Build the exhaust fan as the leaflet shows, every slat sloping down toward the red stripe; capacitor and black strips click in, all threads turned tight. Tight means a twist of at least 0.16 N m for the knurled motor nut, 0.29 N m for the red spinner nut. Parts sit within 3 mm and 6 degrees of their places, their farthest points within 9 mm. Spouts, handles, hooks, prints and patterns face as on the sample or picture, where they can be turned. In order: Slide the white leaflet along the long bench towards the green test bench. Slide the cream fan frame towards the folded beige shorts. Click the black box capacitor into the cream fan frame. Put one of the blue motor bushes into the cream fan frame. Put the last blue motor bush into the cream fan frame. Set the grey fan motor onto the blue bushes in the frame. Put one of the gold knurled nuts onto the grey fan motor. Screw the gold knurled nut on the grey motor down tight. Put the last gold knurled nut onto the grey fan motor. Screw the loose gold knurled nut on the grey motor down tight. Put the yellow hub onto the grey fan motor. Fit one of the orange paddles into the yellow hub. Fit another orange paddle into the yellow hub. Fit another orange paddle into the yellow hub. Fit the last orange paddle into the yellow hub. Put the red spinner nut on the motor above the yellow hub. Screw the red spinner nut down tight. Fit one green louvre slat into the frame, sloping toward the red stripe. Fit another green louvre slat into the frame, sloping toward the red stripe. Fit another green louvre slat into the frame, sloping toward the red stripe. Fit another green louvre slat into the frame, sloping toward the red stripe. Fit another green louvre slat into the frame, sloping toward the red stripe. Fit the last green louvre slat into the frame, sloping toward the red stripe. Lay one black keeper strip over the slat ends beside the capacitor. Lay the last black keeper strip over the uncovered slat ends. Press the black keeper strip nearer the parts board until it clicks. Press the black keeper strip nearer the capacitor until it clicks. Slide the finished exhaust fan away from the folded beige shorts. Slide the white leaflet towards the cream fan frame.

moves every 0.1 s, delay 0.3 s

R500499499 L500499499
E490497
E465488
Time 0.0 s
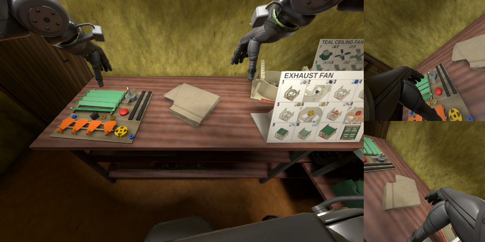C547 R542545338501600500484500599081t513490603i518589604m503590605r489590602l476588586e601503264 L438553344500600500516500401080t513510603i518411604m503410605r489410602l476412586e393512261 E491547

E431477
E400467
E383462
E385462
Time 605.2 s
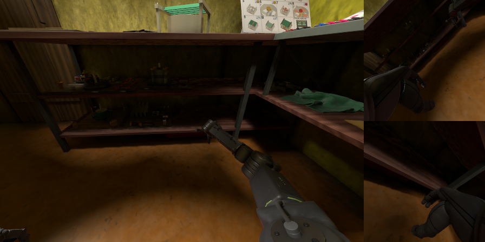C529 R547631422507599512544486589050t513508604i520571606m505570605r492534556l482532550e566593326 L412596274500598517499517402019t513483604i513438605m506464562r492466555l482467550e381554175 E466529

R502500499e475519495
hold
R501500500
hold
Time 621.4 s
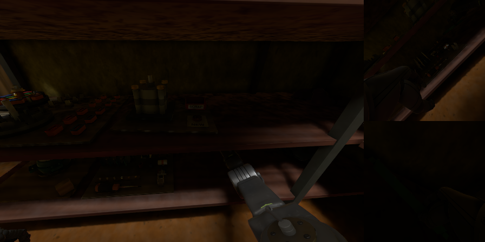C529 R550632423506599513540486591000t513536602i519547605m504546604r492535547l482535543e555604323 L412596274500598517499517402019t513483604i513438605m506464562r492466555l482467550e381554174 E466529

B462523501
B457526501
B452529500
B448531500
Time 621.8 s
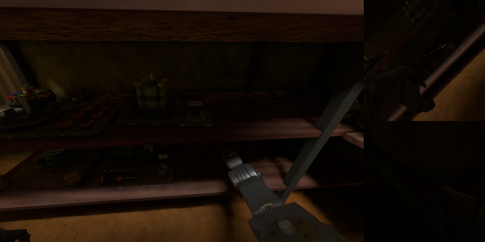C529 R550632423506599513540486591000t513535602i519547605m505545604r491536547l482535543e555604321 L412596274500598517499517402019t513483604i513438605m506464562r492466555l482467550e381554172 E466529

B445533500
B442535501
B440536501
B438537501
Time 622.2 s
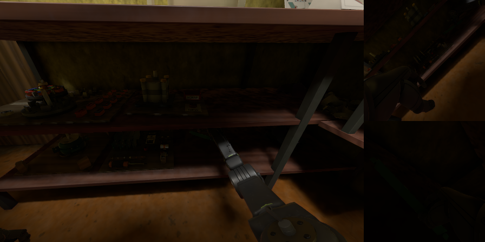C529 R550632424506599513540486591000t513535602i519547605m505545604r491536547l482535543e555604324 L412596274500598517499517402019t513483604i513438605m506464562r492466555l482467550e381554174 E466529

B437538501
B436539501
B437539500
B438538500
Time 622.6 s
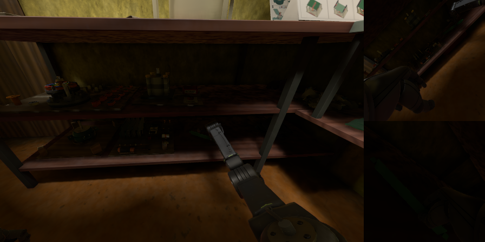C529 R550632424506599513540486591000t513535602i519547605m505545604r491536547l482535543e555604324 L412596274500598517499517402019t513483604i513438605m506464562r492466555l482467550e381554174 E466529

B439537501
B441535501
B443534501
B447532500
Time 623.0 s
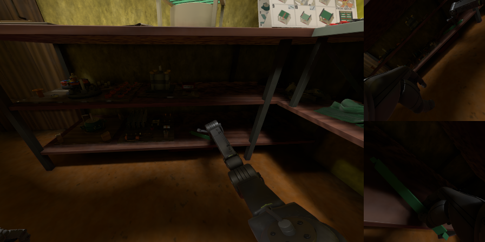C529 R550632424506599513540486591000t513535602i519547605m505545604r491536547l482535543e555604320 L412596274500598518499518402019t513483604i513438605m506464562r492466555l482467550e381554171 E466529

B451530500
B455527500
B460524501
B465521501
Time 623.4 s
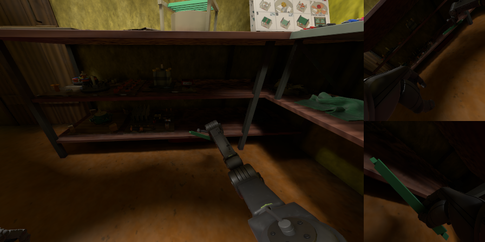C528 R550632424506599513540486591000t513535602i519547605m505545604r491536547l482535543e555604324 L412596274500598518499518402019t513483604i513438605m506464562r492466555l482467550e380554175 E466529

B471517500
B477514500
B483510500
B489507500
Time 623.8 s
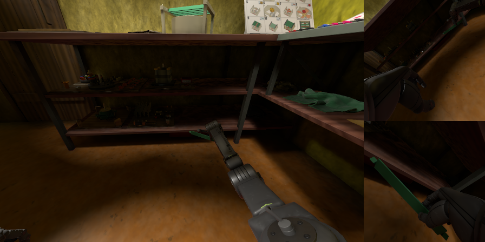C528 R550632424506599513540486591000t513535602i519547605m505545604r491536547l482535543e555604322 L412596274500598518499518402019t513483604i513438605m506464562r492466555l482467550e381554173 E466529

hold
hold
hold
hold
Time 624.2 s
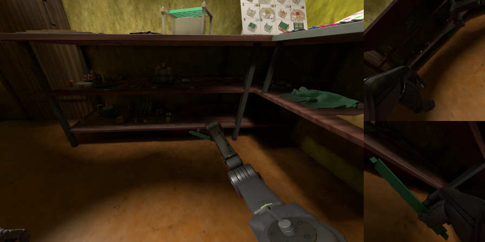C528 R550632424506599513540486591000t513535602i519547605m505545604r491536547l482535543e555604324 L412596274500598518499518402019t513483604i513438605m506464562r492466555l482467550e380554175 E466529

hold
hold
hold
R500497500 L500498500
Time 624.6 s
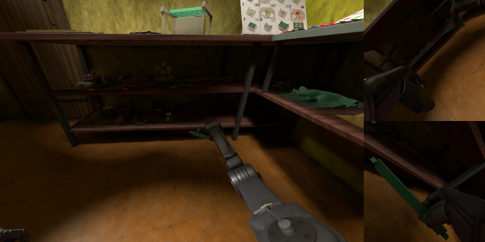C529 R550632424506599513540486591000t513535602i519547605m505545604r491536547l482535543e555604324 L412596274500598517499517402019t513483604i513438605m506464562r492466555l482467550e380554175 E466529

R500495500e500496500 L500495500e500496500
R500491500e500491500 L500491500e500491500
R500486500e500487500 L500487499e500486500
R500482499e499482500 L500483499e500482500
R500478499e499479500 L500479499e500479500
R500474499e499475500 L500475500e500475501
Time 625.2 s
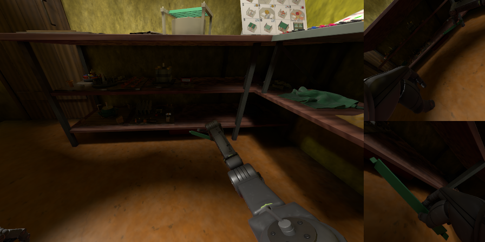C529 R550632424506599513540486591000t513535602i519547605m505545604r491536547l482535543e555603324 L412596274500598517499517402019t513483604i513438605m506464562r492466555l482467550e381554175 E466529

R500471500e500473500 L500471500e500473501
R500467500e500471501 L500467500e500471501
R500466500e500471501 L500466499e500471500
R500468500i500494498m500492495e500471501 L500469499e500472500
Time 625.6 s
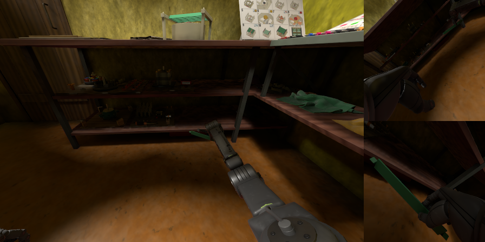C529 R550632424506599513540486591000t513535602i519547605m505545604r491536547l482535543e555603324 L412596274500598517499517402019t513483604i513438605m506464562r492466555l482467550e381553174 E466529

R500469500e500472500 L500470499e500472500
R500472499e500473500 L500473500e500473501
R500472499e500473500 L500473500e500473501
R500473499e499473500 L500473500e500473501
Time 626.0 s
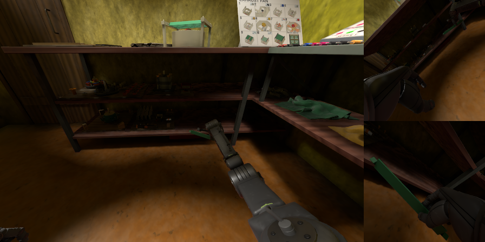C529 R550631424506599513540486591000t514535602i519547605m505545604r491536547l482535543e555603324 L412594274500598518499518402019t513483604i513438605m506464562r492466555l482467550e381554174 E466529

R500471500e499472500 L500472499e500472500
R500472500e499472500 L500472499e500472500
R500471500e500472500 L501472499e500472500
R500472499e500473500 L501473499e500473501
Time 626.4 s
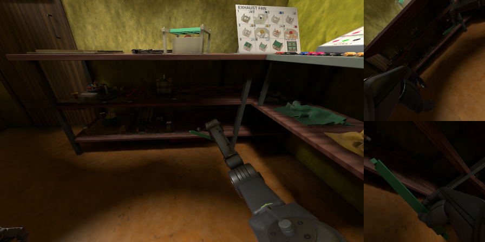C529 R550630424506599513540486591000t514535602i520547605m506545604r491536547l482535543e555603324 L412594274500598517499517402019t513483604i513438605m506464562r492466555l482467550e381554174 E466529

R500472499e500473500 L500473500e500473501
R500473499e499473500 L500473500e500473501
R500471500e499472500 L500472500e500472501
R500471500e499472500 L500472499e500472500
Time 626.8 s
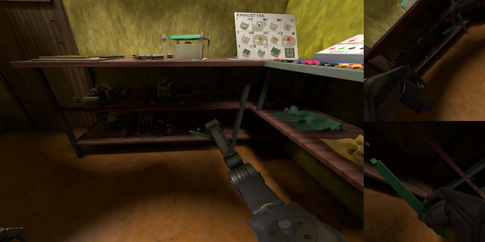C529 R550630424506599513540486591000t514535602i520547605m506545604r491536547l482535543e555602324 L412594274500598517499517402019t513483604i513438605m506464562r492466555l482467550e381553174 E466529

R501471500e500472500 L500472499e500472500
R501472499e500473500 L500472499e500472500
R500473499e500473500 L500473499e500473501
R500471499e499472500 L500471500e500472501
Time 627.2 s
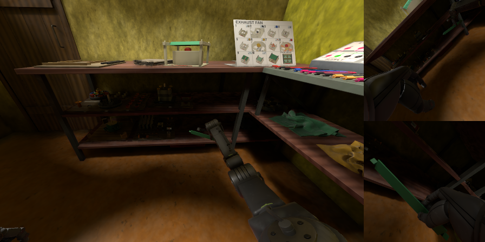C529 R549630424506599513540486591000t514535602i520547605m506545604r491536547l482535543e555603324 L412594274500598517499517402019t513483604i513438605m506464562r492466555l482467550e381554174 E466529

R500471500e499471500 L500472500e500471501
R500470500e499471501 L500470499e500471501
R500471500e499472501 L500471499e500472501
R500472499e500473500 L501472499e500473501
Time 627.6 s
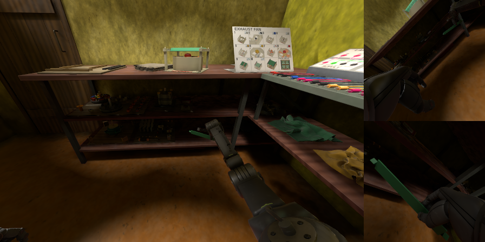C529 R550631423506599513540486591000t514535602i520547605m506545604r491536547l482535543e555603324 L412594274500598517499517402019t513483604i513438605m506464562r492466555l482467550e381554174 E466529

R500473499e500473500 L501474499e500473501
R500472499e500473500 L500473499e500473501
R500473499e499473500 L500474499e500473501
R500470499e499472500 L500471500e500472501
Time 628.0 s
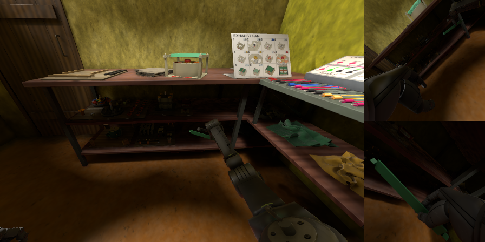C529 R550630424506599513540486591000t514535602i520547605m506545604r491536547l482535543e555603324 L412594274500598517499517402019t513483604i513438605m506464562r492466555l482467550e381554174 E466529

R500471500e499471500 L500471500e500471501
R500471500e499471501 L500471500e500471501
R501472500e499472500 L500472499e500472501
R501472499e500472500 L500472499e500472501
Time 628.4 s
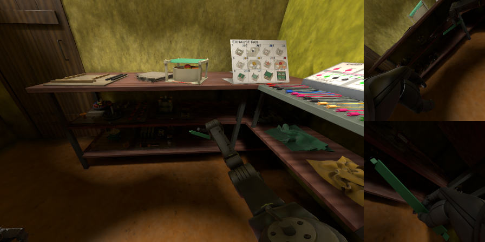C529 R550631423506599513540486591000t514535602i520547605m506545604r491536547l482535543e555603324 L412595274500598517499517402019t513483604i513438605m506464562r492466555l482467550e381554174 E466529

R500470499e500472500 L500471499e500472501
R500471499e500472500 L500472499e500472501
R500471499e499472500 L500472499e500472501
R500471499t501511496e499471500 L501472499e500471501
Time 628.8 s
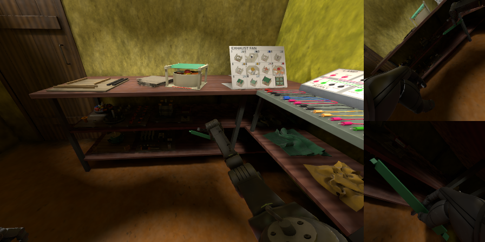C529 R550631424506599513540486591000t514535602i520547605m506545604r491536547l482535543e555603324 L412594274500598517499517402019t513483604i513438605m506464562r492466555l482467550e381554174 E466529

R500471499e499471500 L501472499e500471501
R500473499e499471500 L501474499e500471501
R500477500e499473500 L500477499e500472501
R500481500e499477500 L500481499e500477501
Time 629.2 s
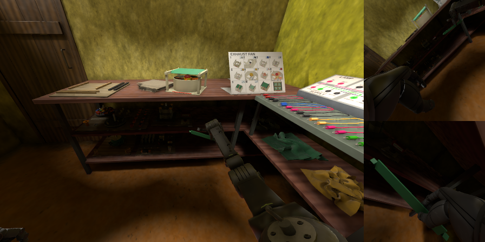C529 R550631423506599513540486591000t514535603i520547605m506545604r491536547l482535543e555603324 L412595274500598517499517402019t513483604i513438605m506464562r492466555l482467550e381554174 E466529

R500485500e499483500 L500485500e500483501
R500489499e499489500 L500490500e499490501
hold
L500496499
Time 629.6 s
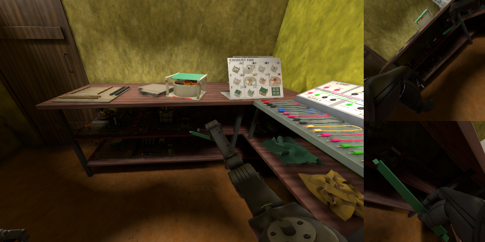C529 R550632424506599513540486591000t515535603i520547605m506545604r491536547l482535543e555604323 L412596274500598517499517402019t513483604i513438605m506464562r492466555l482467550e381554174 E466529

hold
hold
hold
hold
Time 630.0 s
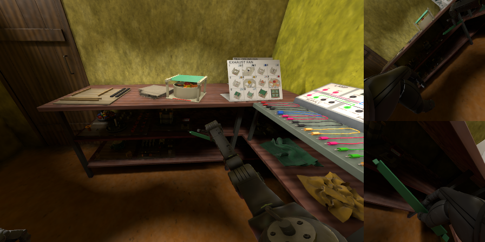C529 R550633423506599513539486591000t515535603i520547605m506545604r491536547l482535543e555604323 L412596274500598517499517402019t513483604i513438605m506464562r492466555l482467550e381554174 E466529

R501497499
R501495499e499496501 L500496499e500495501
R500491499e499492501 L501492499e500491501
R500486499e499486501 L501486499e500486501
R500481499e499481501 L501481499e500481501
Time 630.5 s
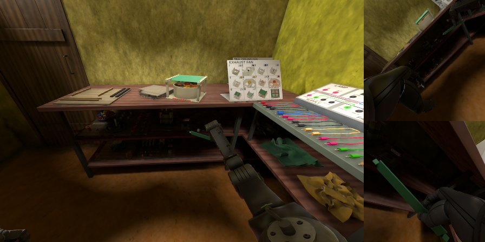C529 R550632423506599513540486591000t515535603i520547605m506545604r491536547l482535543e555604323 L412596274500598517499517402019t513483604i513438605m506464562r492466555l482467550e381554174 E466529

R500476500e499477501 L500476499e500477501
R500471500e499474501 L500472499e500474501
R500467499e500472501 L500468500e500472501
R500466499e500471501 L500467500e500471501
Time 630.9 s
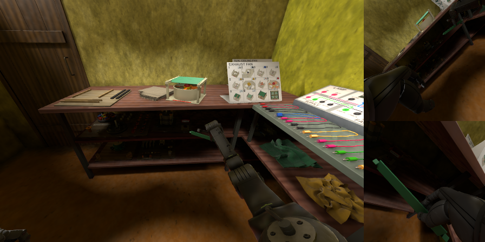C529 R550632423506599513540486591000t515535603i520547605m506545604r491536547l482535543e555605323 L412596274500598517499517402019t513483604i513438605m506464562r492466555l482467550e381555174 E466529

R500468499t500512495e500472501 L500469499e500471501
R500471499e499473501 L500472499e500473501
R501472499e499473500 L500473499e500473501
R501472499e499472500 L500472499e500473501
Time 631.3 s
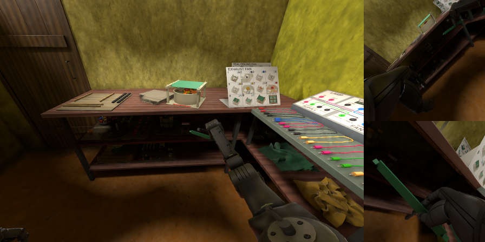C529 R550631423506599513540486591000t515535603i520547605m506545604r491536547l482535543e555603324 L412595274500598517499517402019t513483604i513438605m506464562r492466555l482467550e381554174 E466529

R500471499e499471500 L500472499e500472501
R500471499e499471501 L500471499e500471501
R500471499e499472501 L500472499e500471501
R500473499e499473500 L500473499e500472501
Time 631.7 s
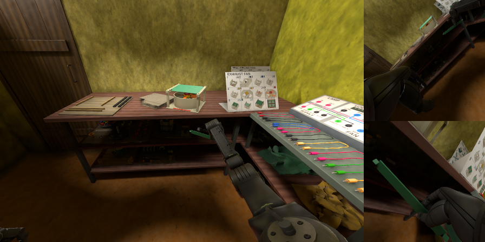C529 R550630423506599513540486591000t515535603i520547605m506545604r491536547l482535543e555603324 L412594274500598517499517402019t513483604i513438605m506464562r492466555l482467550e381554174 E466529

R500471499e499472501 L501472499e500472501
R500472499e499472500 L501472499e500472501
R500472499e499472500 L501472499e500472501
R501471499e499472501 L500472499e500472501
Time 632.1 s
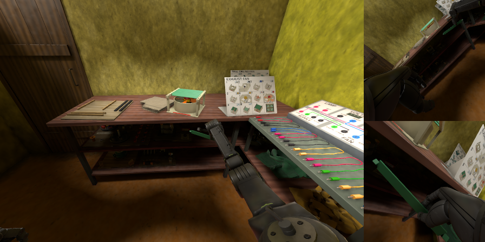C529 R550630423506599513540486591000t515535603i520547605m506545604r491536547l482535543e555603324 L412594274500598517499517402019t513483604i513438605m506464562r492466555l482467550e381554174 E466529

R501471499e499472501 L500472499e500473501
R500472499e499472501 L500472499e500473501
R500471499e499472501 L500472499e500472501
R500472499e499472501 L500472499e500472501
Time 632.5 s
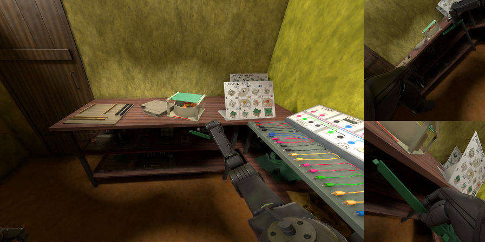C529 R550631423506599513540486591000t515535603i520547605m506545604r491536547l482535543e555604323 L412594274500598517499517402019t513483604i513438605m506464562r492466555l482467550e381555174 E466529

R500472499e499472500 L500473499e500472501
R500472499e499472500 L500473499e500472501
R500472499e499472500 L500472499e500472501
R500471499e499472501 L501471499e500472501
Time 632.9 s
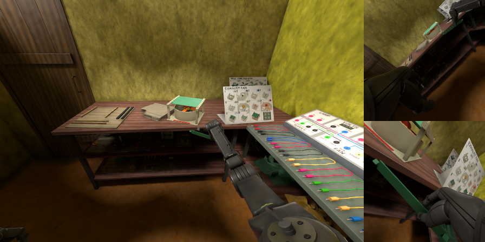C529 R550630423506599513540486591000t515535603i520547605m506545604r491536547l482535543e555603323 L412594274500598517499517402019t513483604i513438605m506464562r492466555l482467550e381554174 E466529

R501471499e499472501 L501472499e500472501
R501472499e499472501 L501473499e500472501
R501472499e499472500 L500473499e500472501
R500472499e499472500 L500472499e500472501
